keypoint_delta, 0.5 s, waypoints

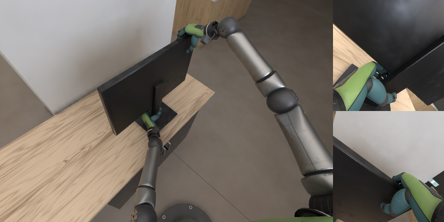R 131 467 684, -23 95 20, -71 -30 64, 44, tips 15 17 124, 21 76 126, 4 76 125, -12 77 122, -28 87 109. L 17 775 540, 43 2 90, 90 1 -43, 45, tips 15 -15 124, 21 -75 126, 4 -75 125, -12 -76 122, -27 -76 109. Camera 1689, 9 83 55, 99 -11 0

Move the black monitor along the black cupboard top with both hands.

R500500500491496509510504492t500507500i500495499m500490500r500490500l500500500 L499500500493500504509500497t500502500i500513500m500510500r500510500l500510500
